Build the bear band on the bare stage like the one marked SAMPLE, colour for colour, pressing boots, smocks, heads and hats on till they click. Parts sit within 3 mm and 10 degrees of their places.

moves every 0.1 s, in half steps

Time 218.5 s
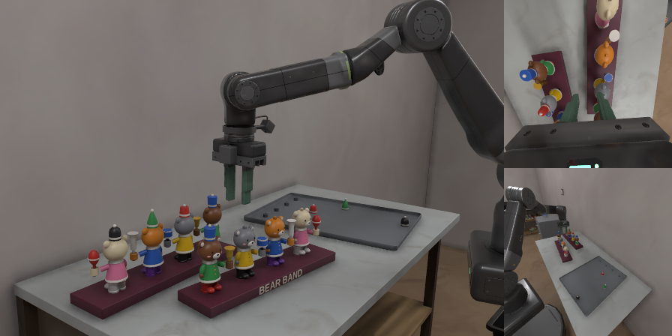C513 R495575500500600500578500438033e581481497

R544520592
R544520592
R542518593
R545520594
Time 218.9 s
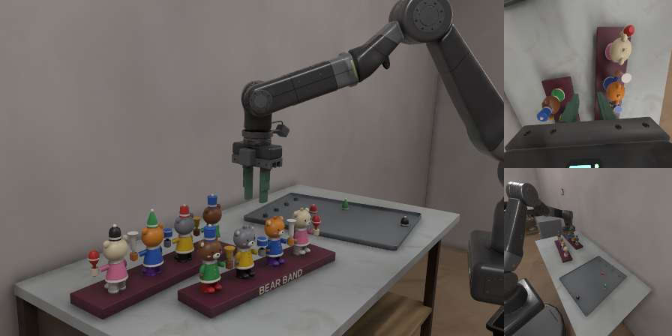C513 R504580520500600500578500438033e585477507

R545520594
R544520592
R544520592
R544520592
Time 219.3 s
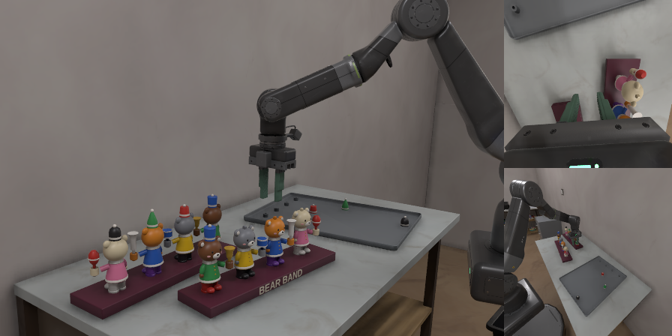C513 R514584541500600500578500438033e587475517

R544520592
R542520593
R544520592
R544520592
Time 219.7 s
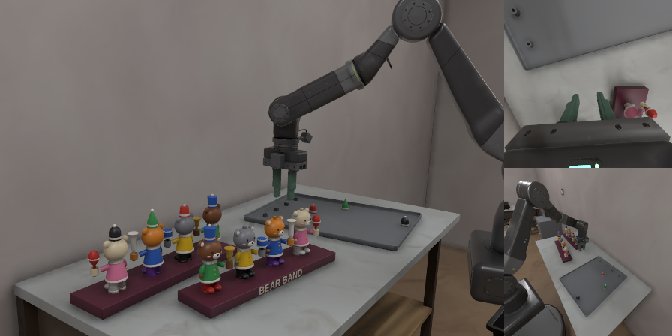C513 R523589562500600500578500438033e589475528

R544520592
R544520592
R544520592
R544520592
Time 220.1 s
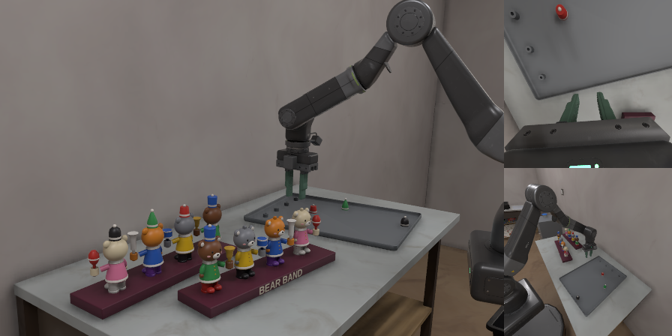C513 R533594583500600500578500438033e591477539

R543520590
R543522590
R541520591
R543520590
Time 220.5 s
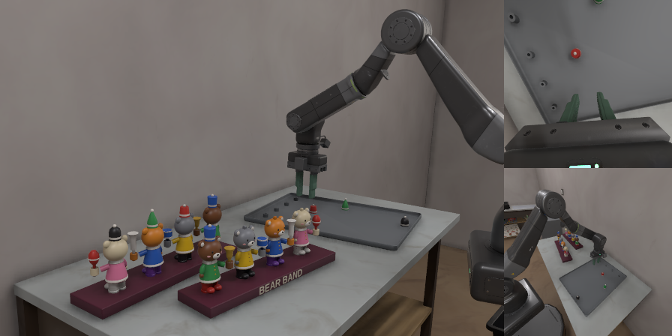C513 R542599603500600500578500438033e592482552

R540522583
R535526572
R523524549
R514522524
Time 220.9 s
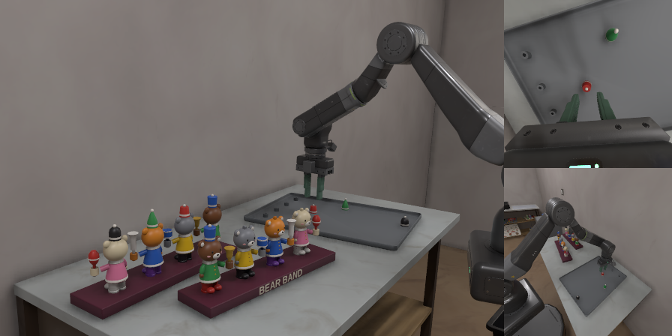C513 R549605619500600500578500438033e593488562

R506512508
hold
hold
hold
hold
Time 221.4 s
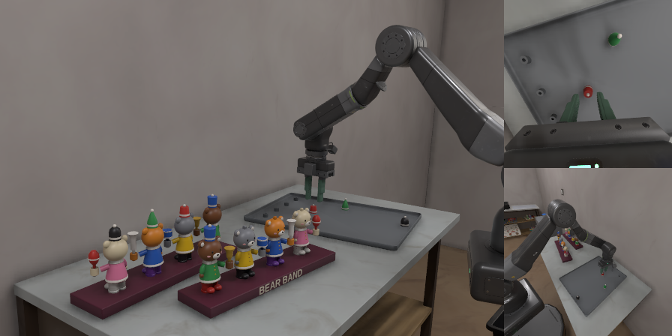C513 R550607620500600500578500438033e593489563

R500498496
R497498495
hold
hold
hold
